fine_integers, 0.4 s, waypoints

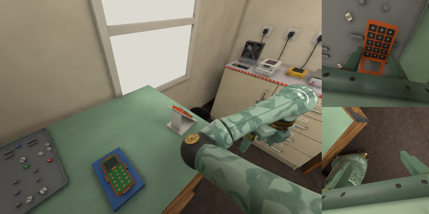R 402 -424 48, 0 0 -100, 2 -100 0, 110. L 464 583 65, 1 0 -100, -54 84 0, 57. Base. Camera 204 -18 462, 75 -17 -63, -21 -98 0
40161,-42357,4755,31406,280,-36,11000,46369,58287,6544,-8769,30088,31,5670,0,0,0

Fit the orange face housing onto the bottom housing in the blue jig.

40159,-42369,4745,31411,282,-27,11000,45173,44373,6677,-8562,30180,-56,4679,-10,13,-1
